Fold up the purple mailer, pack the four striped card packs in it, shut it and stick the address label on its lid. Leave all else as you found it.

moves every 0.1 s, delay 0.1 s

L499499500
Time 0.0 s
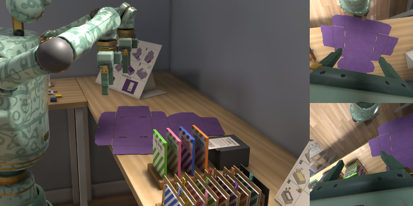C518 R460595579500600500503500600110e435552514 L470598664500600500501500600110e434554725

R499496500 L499496500e497494501
R498489500e495485501 L499489500e493480499
R497481500500500499500e491475501 L498480500500500499500e490468497
R497474500e491470502 L497474500e489464496
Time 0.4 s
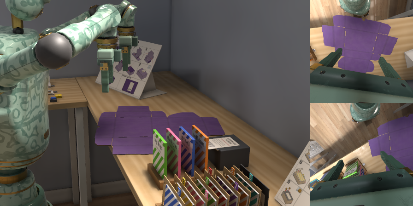C518 R460590579500600500503500600110e433546514 L470593664500600500501500600110e432546725

R499472500e491469503 L498473500e490465495
R500475500e492472504 L500475500e492469495
R501480500e494477503 L501480500e494475496
R501483500e496480502 L501483500e496477496
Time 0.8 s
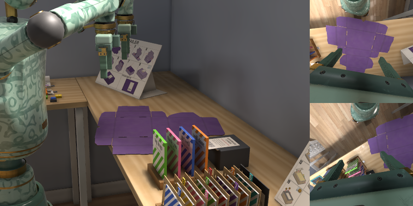C518 R459579579500600500503500600110e429534515 L470582664501600500501500600110e428533723

R501488500e497481502 L501488500e497479497
Le498488499
R500500500500500501500 L500500500500500500500
hold
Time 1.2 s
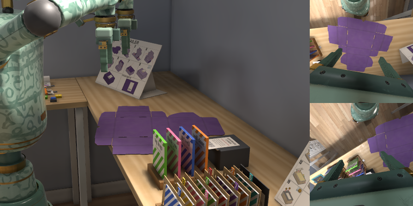C518 R460577579500600500503500600110e428529516 L470579664500600500501500600110e427527722

hold
hold
B500500502
B504503512
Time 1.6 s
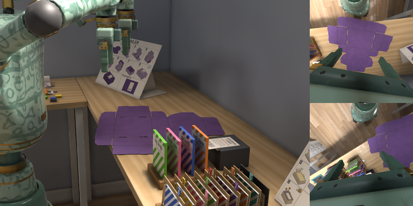C518 R460576580499600500502500600110e429529516 L470579664500600500501500600110e427527722

B510507528
B515510544
B518513555
B519514559
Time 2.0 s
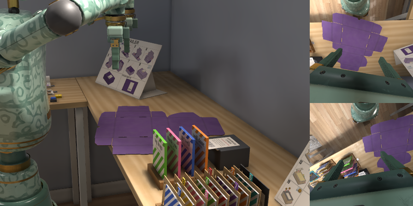C518 R470576596499600500490500600110e446529529 L470579681500600501489499599110e420527734

B517513554
B514510543
B509506526
hold
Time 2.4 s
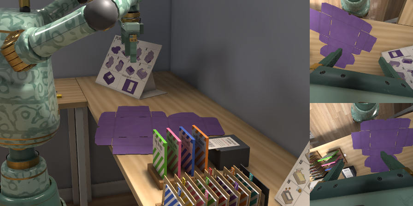C518 R478576616499600499478501597110e463529546 L466579700500600500476500597110e410527745

hold
hold
hold
hold
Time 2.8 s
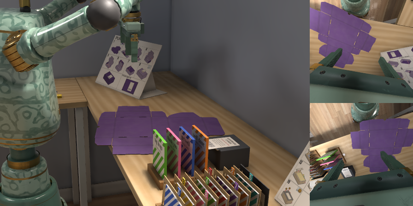C518 R477576615500600500478500597110e463529546 L466579699500600500476500597110e410527745

hold
hold
R493502501505504504500 L499502502503507500500
R487505504511509509496 L499505507507515500497
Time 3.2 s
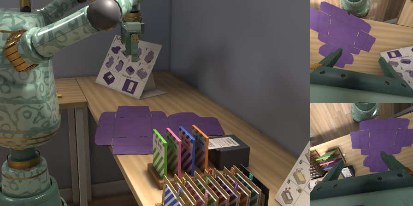C518 R476577616497600502480497598110e463530545 L466580700500600502480498598110e410527745

R481506506517517517500 L500508512513525501500
R476503510522523523497 L501509516517534502497
R475496513523528528500 L503509519520541504500
R477488516523531533497 L505509522522544506496
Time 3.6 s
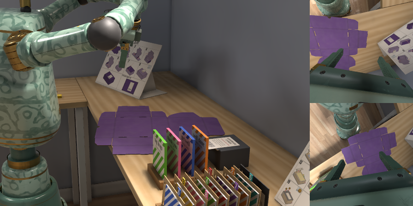C518 R467578620473590535517468593103e463546534 L467584707503597525528475593104e413530744

R483480518521532536500 L509508521523544509500
R490473518519531538497e488528477 L514508518523543511493
R499468517518530539500 L525510513522543513500
R507465516516529541497 L535514507520540513492e524532491
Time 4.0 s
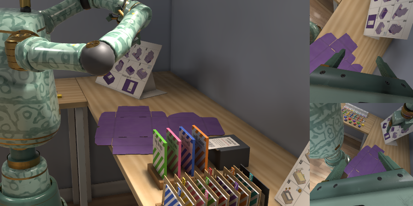C518 R462567628459554574573471562097e459559524 L474588715514585550582462543093e419536742

R515464514515527543500 L545524495511528507500
R523463512514525544500 L552535484500513500495
R531465508514523545500 L550546477487495494500
R537468505514522546496 L543552476477479491496
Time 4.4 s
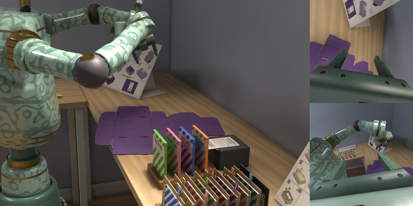C518 R472552633470513595594520527094e456566521 L494602710521585549590464524080e432555734

R543473503514521547500 L532556481472467491500
R548478500514519547500 L522556488472461492497
R553485497514517547500 L514557494473457495500
R556493495514517548496 L507557498475455498500
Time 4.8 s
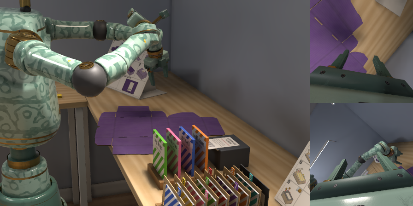C518 R492543634501483599565575512090e455571521 L504627704510597522558476578073e436571728

R557503493514516548500 L501554501478456501500
R558511490514516547500 L496548504482459503497
R557521489514516547500 L495537505487468503500
R555530489515516548496 L495525504492479502500
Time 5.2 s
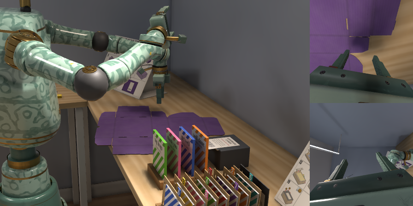C518 R517547630539478590504597522086e456573522 L503648706501600499504501600070e434582726

R551540489515517548500 L497512502496489501500
R547549489514517548500e506512511
R540557489513517547500e507514513
R532564491513518547496e507513515
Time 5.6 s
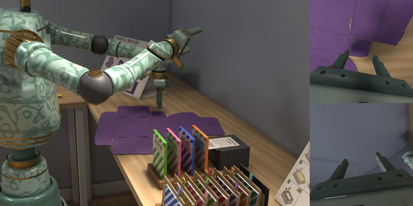C518 R537567625568500573450572547082e459578527 L503651706500600495495505600070e434584726

R522570492511520547500e507512516
R513576494510520548500e508512518
R501579496508521547500e509511519
R491578498505521545497
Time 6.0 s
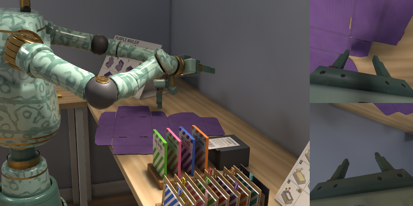C518 R544600622573542554435519574078e462584534 L503651706500600495495505600070e434584726

R479575499502521544500
R469572500499521544500
R459567501495521542500
R451561501492521540496
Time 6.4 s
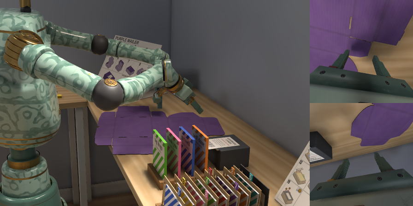C518 R531631622546582533462485591075e465588544 L503651706500600496495504600070e434584726

R446551501488519538500e510499529
R445540501486516534500
R457525501488511525500
R471514500491507516500
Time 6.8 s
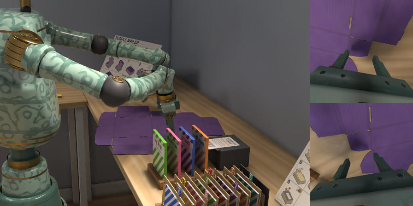C518 R510649622507599510493491599071e468588556 L503651706500600495495505600070e434583726

R485505499495503508500
R495501500
hold
hold
R500508499 L499508500
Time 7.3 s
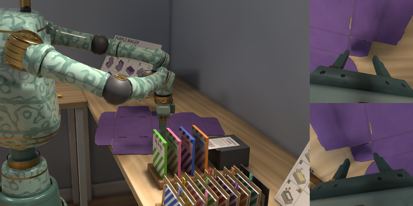C518 R506651622500600505496495600071e469588558 L503651706500600495495505600070e434583726

R500516498500499500500 L499515499
R500518498 L499518498
R500516499500499500500 L499515499
R500513500 L499512499
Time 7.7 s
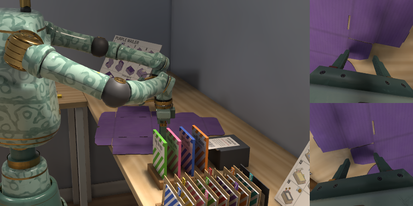C518 R506657621500600505495495600071e468592559 L502658706500600495495505600070e434587724

R500509500 L499509500
R499506500
L500503500
hold
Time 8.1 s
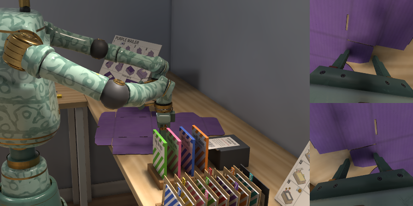C518 R506659621500600504494496600071e468592560 L502660706500600496495504600070e434588723

hold
R499505503501500501497 L500503498499500500497
R499504505501500501494 L500502495499500500495
R499503508 L500502492
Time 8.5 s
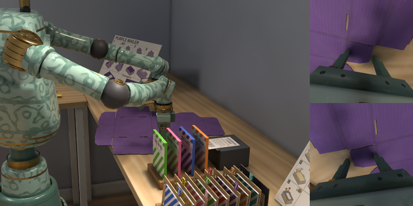C518 R506659622500600503495497600065e468592561 L502660706500600497495503600066e434588723

R499502508 L500501491
R499501506 L500501493
R499500505 L501499495
R499493505 L501492495
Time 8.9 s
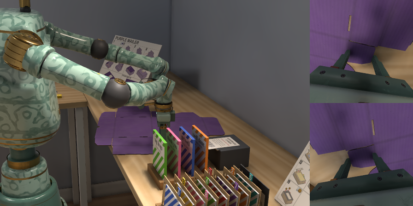C518 R506659623500600503495497600066e468592562 L502660704500600497495503600066e434588723

R499485506 L500484494
R498478508 L499479491
R498479508 L499481490
R499492499 L500493499
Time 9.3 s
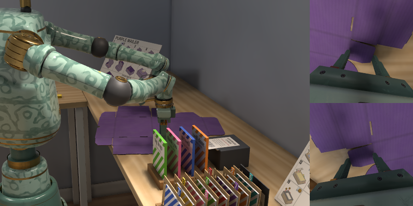C518 R506653624500600503495497600066e469588562 L502654703500600497495503600066e434585725

R500507489 L500508510
R500518489 L499518511
R500520496 L499519504
R499513504 L499512496
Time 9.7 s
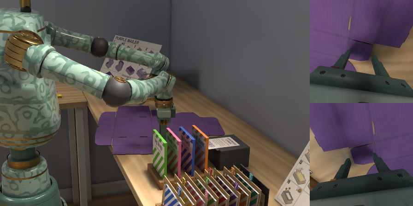C518 R506657621499600504494496600065e468592559 L502658706500600495495505600065e433588724

R499503508 L501503492
R499499507 L500499494
R499496504 L500496496
R499487506 L500487493
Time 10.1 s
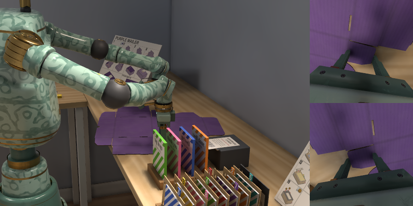C518 R506659623499600504495496600066e468592562 L502660704500600496495504600066e434588723

R499478509 L499478490
R498473516 L499474484
R497473521 L500475479
R497477527 L501478473
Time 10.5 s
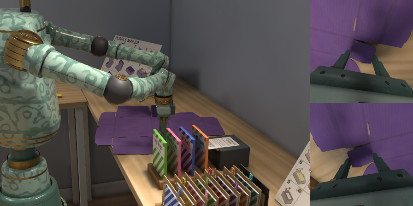C518 R506650626500600503495497600066e470587564 L502650701500600497494503600066e435583724

R498483528 L500483472
R498488530 L500488470
R498493531 L500494468e509494484
R497500531501500500500 L501500469
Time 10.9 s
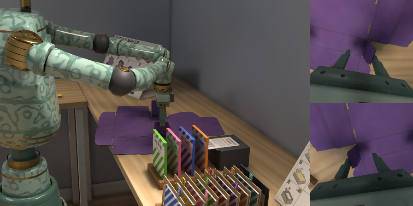C518 R505643639499600504495496600065e471584576 L503644688500600496495504600065e438581719

R497506528503500500480 L501506472497500500480
R498512519511500500500 L500511481489501500500
R500515510519500500486 L501514490482500499480
R500515502520500500500 L500515498480500499500
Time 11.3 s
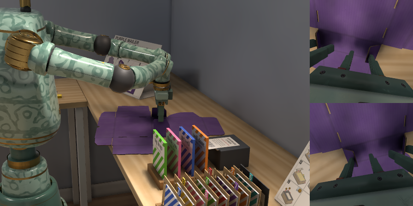C518 R505647649499599515495485599034e469589577 L504648678500599485495515599034e438585717

R501515497518500500495 L500515502482500499495
R501516495515500501500 L500516505486500499500
R500514495511500501504 L499514504489500499504
R500500496504500500500 L499500503496500499500
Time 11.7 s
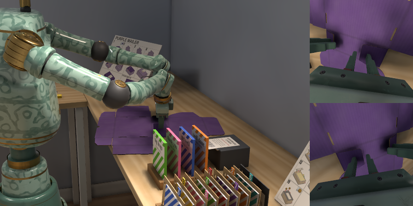C518 R505654649497592539495461592028e466598567 L504654678502592461496539592028e434592719

R499483498497500499507 L499483502504500500507
R498469498491500499500 L498469502509500501500
R494463494488500500516 L493463505511500501516
R482468483487500500500 L480469515513500500500
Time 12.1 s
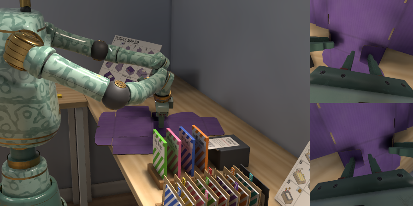C518 R504645647498594533494467594053e469590568 L503646680501594467495533594053e434585723

R469478471487500499516 L466480526513500501516
R463489461487500499500 L458490535513500501500
R463498456488500500503 L458498540512500501503
R469507452491500501500 L465507545508500501500
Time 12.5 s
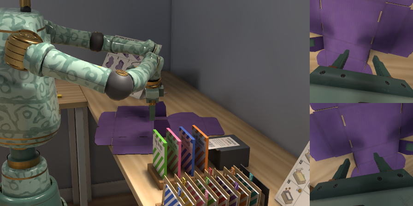C518 R492638634500599515494485599074e470583555 L489638692502599486495514599074e425580739

R476514449494500501504 L471515548504500502504
R480519448496500501500 L475519549503500502500
R483521449496500501500 L479520548503500501500
R486523458 L483522539503500500500
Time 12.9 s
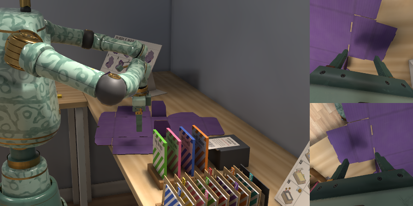C518 R482644612500600507495493600078e463584537 L477645712500600493495507600078e412582751

R490526469498500500500 L488525529
R495526482498500500500 L494525517
R499522492 L498522507
R500513498 L500513502
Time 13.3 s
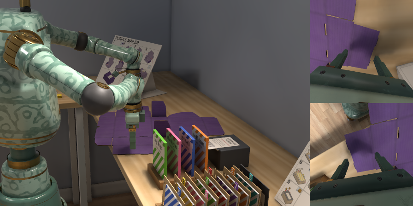C518 R478655601500600504495496600078e458588531 L472655723500600495495505600078e407586753

hold
hold
hold
hold
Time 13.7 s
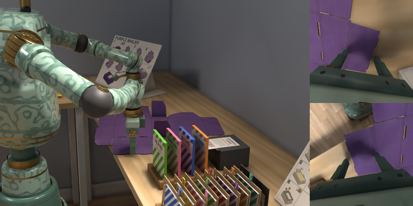C518 R478657601500600504495496600078e458589531 L472657723500600495495505600078e407586752

hold
R499506502 L499506500
R499511504 L498511500
R499508505 L498508497
R499502506 L499503494500500500503
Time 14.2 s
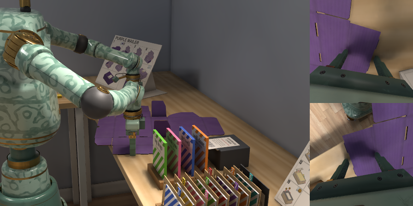C518 R478659602500600504495496600079e458590533 L472660723500600496495504600078e407588752

R499502509 L500503490
R499501510502500500500 L500502489
R499501508
R500499505 L500500495
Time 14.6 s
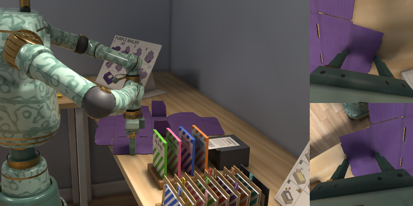C518 R478659604500600502495498600079e459591535 L472660721500600497495503600082e408588751

R500493505 L500493494
R500485506 L499486493
R498479508 L499480491498500500497
R498481508 L500481490
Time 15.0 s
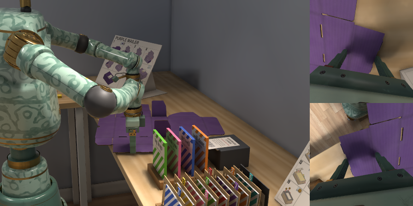C518 R478656604500600503495497600080e460588535 L472656721500600498494502600083e408585752

R499493499 L500493499
R500506490 L499507509
R500516490 L499517509
R499520496 L500520504
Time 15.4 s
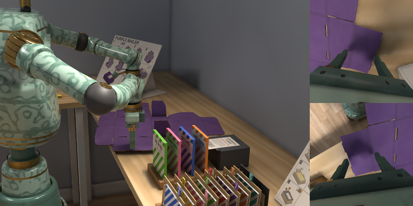C518 R478655603500600504495496600078e458589532 L472655722500600496495504600080e407586753

R500513503 L500513496
R500504507 L500504492
R500499507 L500499492
R499496505 L500497495
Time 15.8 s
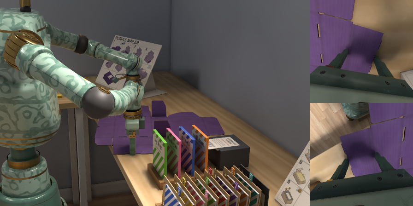C518 R478659604500600504495496600079e459591534 L472660721500600497495503600080e408588751

R499487507 L500487492
R498478510 L499478488
R498473517 L500474481
R497473524 L500475474e509487499
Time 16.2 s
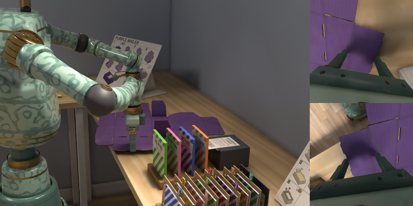C518 R478653605500600502495498600080e461587536 L472653720500600498494502600082e408584752

R497478531 L501480468
R498485534 L501486466
R498490534 L501491467
R497496534 L500496466
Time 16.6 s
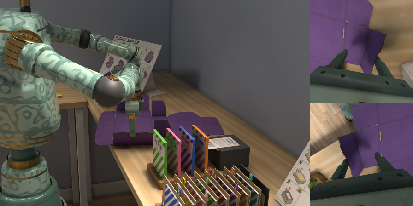C518 R478645617500600503495497600078e467584546 L473645708500600497494503600080e414581750

R497504532502500500500 L500504467498501500500
R498511529503500500490 L501511470497500500489
R498517522507500501500 L501517478493500500500
R499519514511500501483 L500519486489500499480
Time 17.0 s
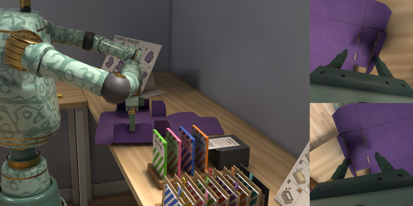C518 R477647630500600506495494600069e468588556 L473648695500600494495506600069e418584745

R500520504511500500500 L500520495489500499500
R500517498509500500500 L500516502492500499500
R500500496504500500500 L499500505
R499480495499500500500 L499481505501500500500
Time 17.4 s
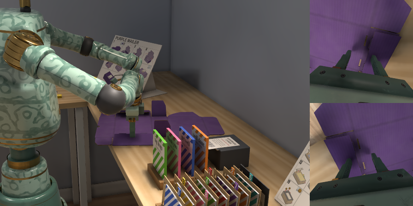C518 R476655632498598520495480598059e465594551 L473655693501598480495520598060e415589746

R495466494496500499500 L495466506504500501500
R488461493494500500507 L487461505506500501507
R470472493494500500500 L469472504506500500500
R453488493494500500503e504491504 L452489504506500500505
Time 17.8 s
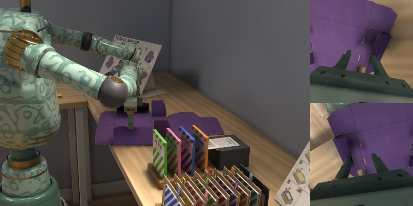C518 R473641629499599514495486599067e468584550 L470641695501599487495513599067e413580751

R449504488494500500500e500503502 L447505508505500501500
R454516483495500500500 L452517512505500501500
R465527480496500500500 L464526516
R477531481 L475531516502500501500
